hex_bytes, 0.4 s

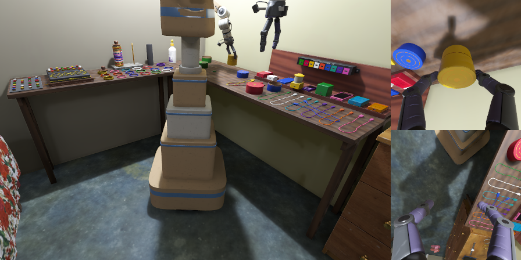R 281 110 856, 0 100 0, 65 0 76, 89, tips 0 -53 146, 0 53 146. L 289 291 1668, 37 92 12, -29 0 96, 67, tips 0 44 146, 0 -40 146. Base. Camera 1142, 1 49 87, 100 -3 0

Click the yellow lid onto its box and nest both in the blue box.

7FC7FD8028008008004A880080080080080080072C33480888E7FC94D9738008008008007F3801800800800
